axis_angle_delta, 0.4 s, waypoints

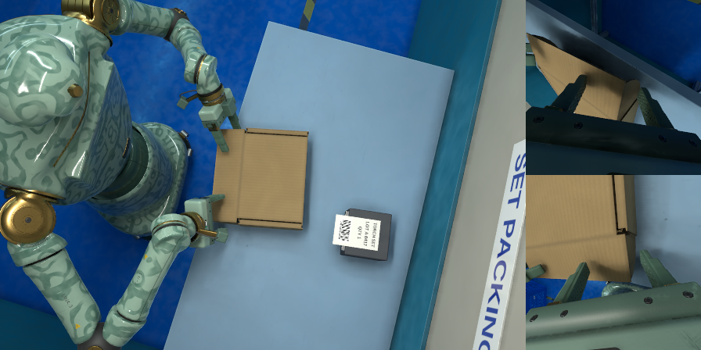R 466 -129 81, 35 38 -85, 26 -92 -30, 78. L 440 81 54, 42 -54 -73, 15 84 -53, 78. Base. Camera 608 -219 1241, -5 18 -98, 98 21 -1

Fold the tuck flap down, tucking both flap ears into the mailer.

right position: 6.3 4.4 3.3; rotation: -0.80 -0.39 -0.45 20.6; gripper: 8.7
left position: -0.3 0.1 0.1; rotation: 0.89 0.24 0.39 6.3; gripper: 7.8
base: 0.0 0.0 0.0
